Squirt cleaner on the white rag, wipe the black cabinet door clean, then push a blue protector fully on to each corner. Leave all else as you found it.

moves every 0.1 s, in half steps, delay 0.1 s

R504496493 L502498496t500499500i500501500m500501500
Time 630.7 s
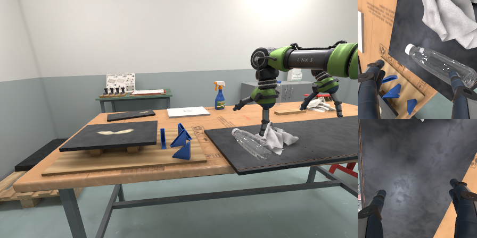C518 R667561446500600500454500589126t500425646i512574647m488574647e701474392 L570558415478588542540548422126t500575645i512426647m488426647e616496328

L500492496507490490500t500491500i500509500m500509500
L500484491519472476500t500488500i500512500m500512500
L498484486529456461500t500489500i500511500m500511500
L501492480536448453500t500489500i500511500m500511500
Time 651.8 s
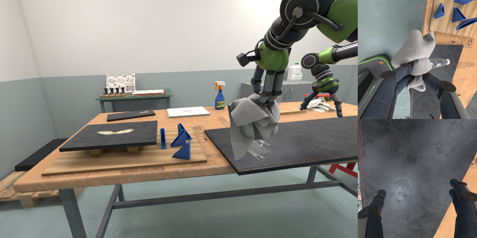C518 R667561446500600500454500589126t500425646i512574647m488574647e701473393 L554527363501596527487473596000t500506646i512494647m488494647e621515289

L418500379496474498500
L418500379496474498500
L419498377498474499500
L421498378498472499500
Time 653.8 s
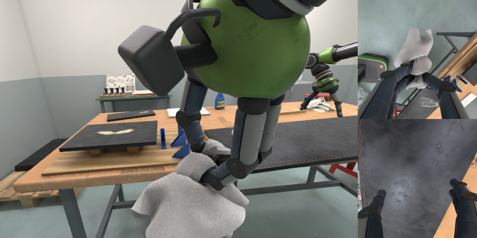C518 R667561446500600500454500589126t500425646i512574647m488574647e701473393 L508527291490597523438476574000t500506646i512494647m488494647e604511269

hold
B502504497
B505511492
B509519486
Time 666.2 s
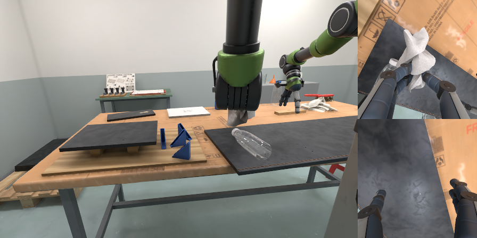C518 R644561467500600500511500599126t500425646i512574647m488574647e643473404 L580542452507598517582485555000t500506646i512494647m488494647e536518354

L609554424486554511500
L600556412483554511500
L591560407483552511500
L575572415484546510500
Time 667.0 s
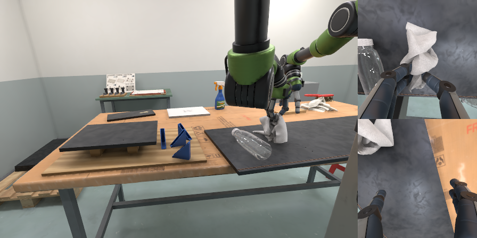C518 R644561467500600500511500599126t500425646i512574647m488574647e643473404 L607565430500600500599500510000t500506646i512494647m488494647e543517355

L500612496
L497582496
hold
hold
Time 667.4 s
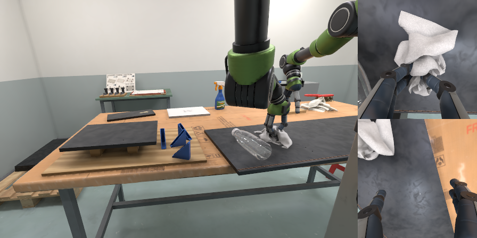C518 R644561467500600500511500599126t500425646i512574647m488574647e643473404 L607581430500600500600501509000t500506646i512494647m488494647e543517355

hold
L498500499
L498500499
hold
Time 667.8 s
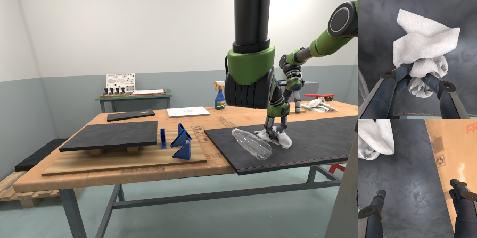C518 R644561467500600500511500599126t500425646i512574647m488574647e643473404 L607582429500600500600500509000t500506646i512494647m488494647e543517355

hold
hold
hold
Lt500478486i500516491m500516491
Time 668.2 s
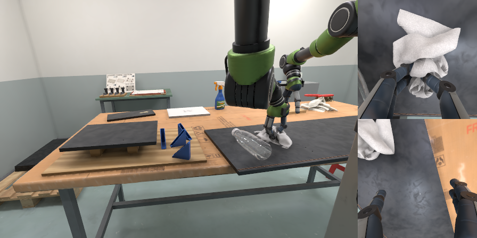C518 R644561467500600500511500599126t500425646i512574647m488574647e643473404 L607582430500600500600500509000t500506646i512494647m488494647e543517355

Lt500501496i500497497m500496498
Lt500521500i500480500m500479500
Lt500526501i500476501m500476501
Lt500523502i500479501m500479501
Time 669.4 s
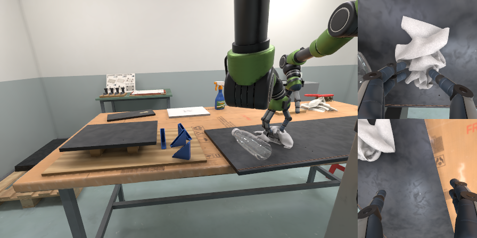C518 R644561467500600500511500599126t500425646i512574647m488574647e643473404 L607573430500600501600500509045t500532645i512469647m488470646e543517355

L430426522488486498500
L397454534484480496500
L375478541482478495500
L363492544482476495500
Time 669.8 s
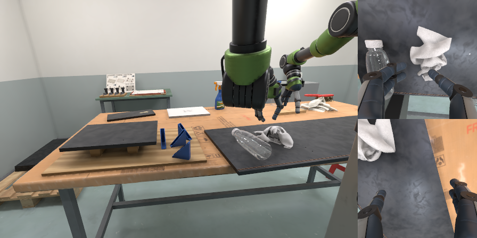C518 R644561467500600500511500599126t500425646i512574647m488574647e643473404 L596562433502600494599499516044t500531645i512469647m488470646e541517356

L357498541480476494500
L356498538480474494500
L357498537482474495500
L357498537483474494500
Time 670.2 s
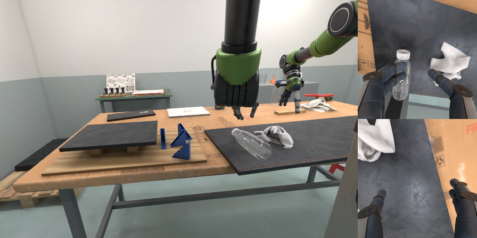C518 R644561467500600500511500599126t500425646i512574647m488574647e643473404 L574561440507599485595498530044t500531645i512469647m488470646e535517358

L356498534483474494500
L356496531483474494500
L355496528483474494500
L353494528485474494500
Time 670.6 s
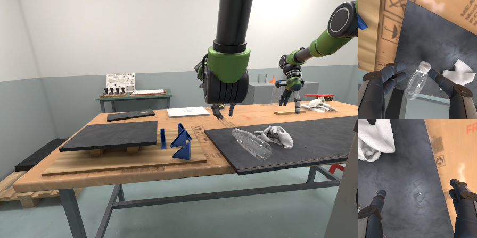C518 R644561467500600500511500599126t500425646i512574647m488574647e643473404 L551561445514596477590497544044t500531645i512469647m488470646e530516363

L354494526485474494500
L353494523485474494500
L354494521486472493500
L354498517486472493500
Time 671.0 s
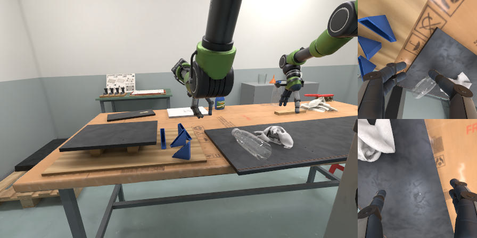C518 R644561467500600500511500599126t500425646i512574647m488574647e643473404 L528561450522593471583498556044t500531645i512469647m488470646e522513370

L355502515486470493500
L366524512485468490500
L383548509486466488500
L419550505488472492500
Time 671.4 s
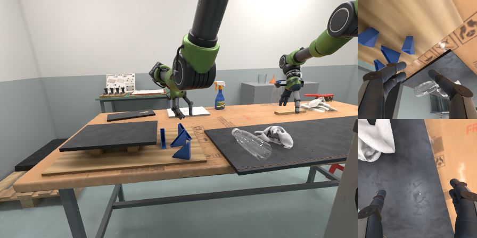C518 R644561467500600500511500599126t500425646i512574647m488574647e643473404 L506562452532589468572499570044t500531645i512469647m488470646e511508377

L454534501493482496500
hold
hold
hold
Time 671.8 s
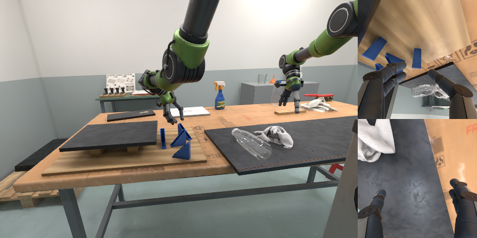C518 R644561468500600500511500599126t500425646i512574647m488574647e643473404 L498568453538586468564500577044t500531645i512469647m488470646e504503382

hold
L511526488t500495500i500506500m500505500
L520554479
L528576472t500495500i500506500m500505500
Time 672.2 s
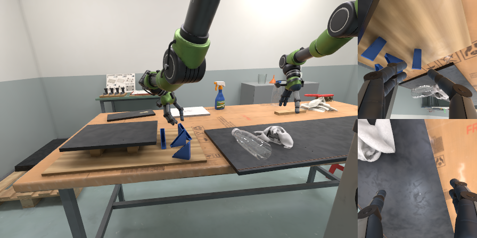C518 R644561467500600500511500599126t500425646i512574647m488574647e643473404 L498570452538587468564500577039t500528645i512472647m488472646e505503381

L527578474t500495500i500506500m500505500
L522556480t500495500i500506500m500505500
Lt500495500i500506500m500505500
Lt500495500i500506500m500505500
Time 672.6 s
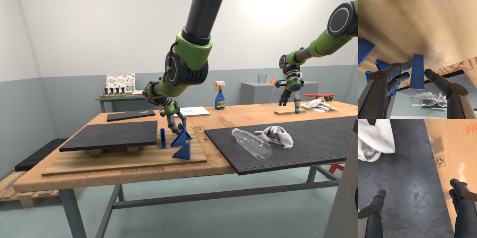C518 R644561467500600500511500599126t500425646i512574647m488574647e643473404 L502581449538587468564500577026t500522645i512479647m488478646e506505380

Lt500495500i500506500m500505500
Lt500495500i500506499m500505500
Lt500501500i500501499m500505500
Lt500496498i500505498m500502499
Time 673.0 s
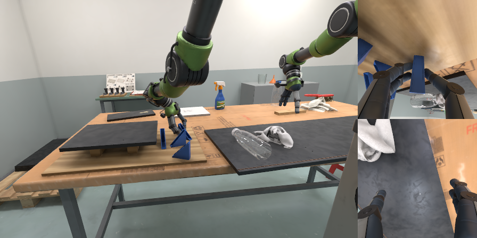C518 R644561467500600500511500599126t500425646i512574647m488574647e643473404 L502582449538587468564500577018t500519646i512483647m488483647e507505379

Lt500489496i500509497m500506498
Lt500482493i500513496m500510496
Lt500483493i500514495m500512495
L501498498m500513495
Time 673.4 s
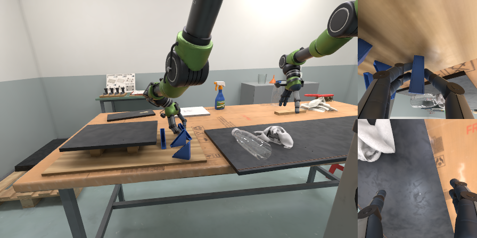C518 R644561467500600500511500599126t500425646i512574647m488574647e643473404 L502582449538587468564500577016t500517645i512484647m488483647e507505379

Li500515494
hold
L501480498
L497448501
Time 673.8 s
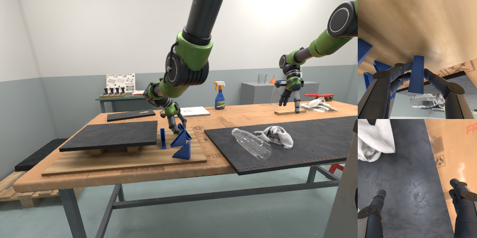C518 R644561467500600500511500599126t500425646i512574647m488574647e643473404 L502582449538587468564500577016t500517645i512484647m488483646e507505379

L492420503509508500500
L483408502522520505500
L476424499538534509500
L474454493551544511500
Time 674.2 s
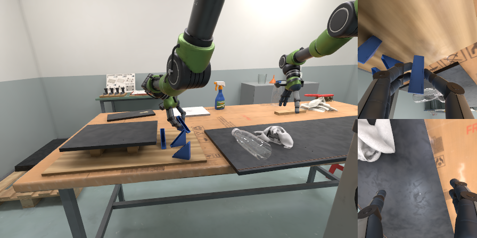C518 R644561468500600500511500599126t500425646i512574647m488574647e643473404 L500571450535589472568496573016t500517645i512484647m488483646e508507377

L474480489559552512500
L473494486564556515500
L476500485565556518500
L477500484567556519500
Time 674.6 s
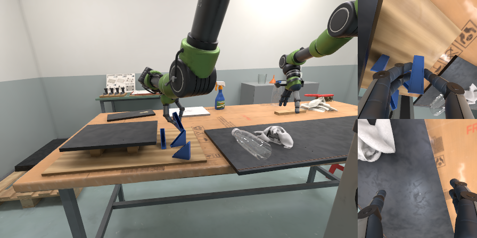C518 R644561467500600500511500599126t500425646i512574647m488574647e643473404 L496567449523597494586483547016t500517645i512484647m488483646e510511369

L481498481567556519500
L484496478566556521500
L487494477568556521500
L490492475567554523500
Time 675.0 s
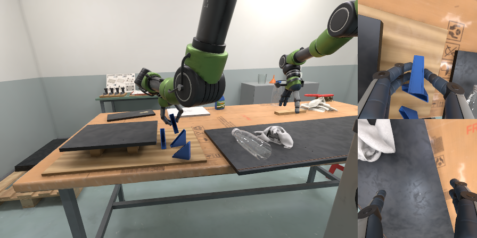C518 R644561467500600500511500599126t500425646i512574647m488574647e643473404 L492567447515596524598482512016t500517645i512484647m488483646e513515360

L493490474568554526500
L495490470568554526500
L499490468567554528500
L500490462567552528500
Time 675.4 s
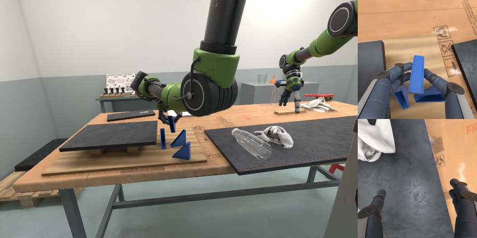C518 R644561467500600500511500599126t500425646i512574647m488574647e643473404 L491566444514583554598497478016t500517645i512484647m488483646e518518350

L501492458566552530500
L502494452568552530500
L501496446567552532500
L502500440566550534500
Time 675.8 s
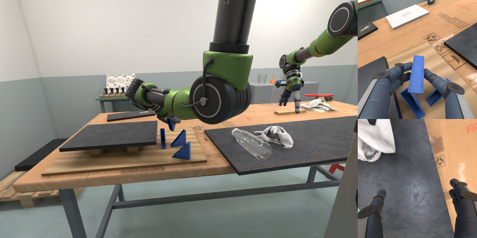C518 R644561467500600500511500599126t500425646i512574647m488574647e643473404 L491565438521562576586525456016t500517645i512484647m488483646e522520341

L500504435566550534500
L500508430566552534500
L499510428566552534500
L500514426565552536500
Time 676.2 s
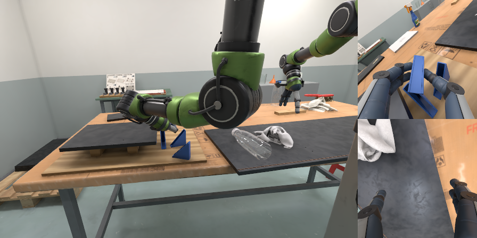C518 R644560467500600500511500599126t500425646i512574647m488574647e643473404 L491565428535537586565557449016t500517645i512484647m488483646e527520336

L499518423565550536500
L499522423565550536500
L501524424565550536500
L501526424565552536500
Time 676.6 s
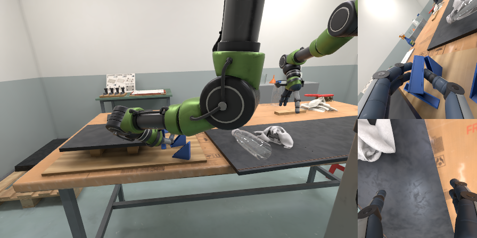C518 R644560467500600500511500599126t500425646i512574647m488574647e643473404 L491567416554515583538584461016t500517645i512484647m488483646e526520336

L501528424565552536500
L500528426565550536500
L493530440558544532500
L481530468545534526500
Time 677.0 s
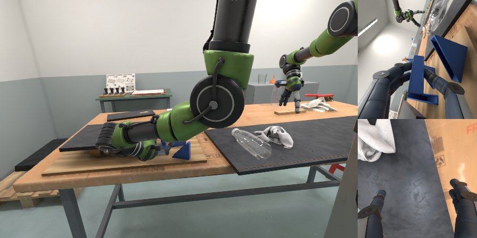C518 R644560467500600500511500599126t500425646i512574647m488574647e643473404 L491572404573499568513598487016t500517645i512484647m488483646e521520337

L477526488528522516500
L482516500513512509500
Lt500485494m500514494
L498500499
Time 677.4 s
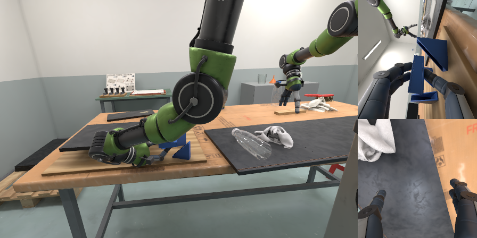C518 R644560467500600500511500599126t500425646i512574647m488574647e643473404 L488576402581496558503600502016t500517645i512484647m488483646e513518341

hold
hold
L489494499502496501500
L477492501502494501500
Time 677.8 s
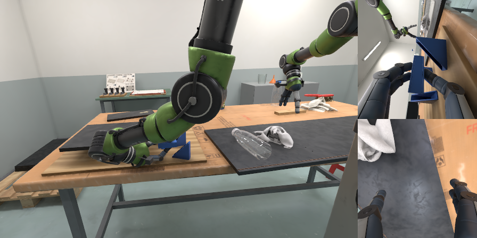C518 R644560467500600500511500599126t500425646i512574647m488574647e643473404 L488576402582497558503600502016t500517645i512484647m488484646e512518341

L472492501
L475494501
L482498500501498498500
L487498500
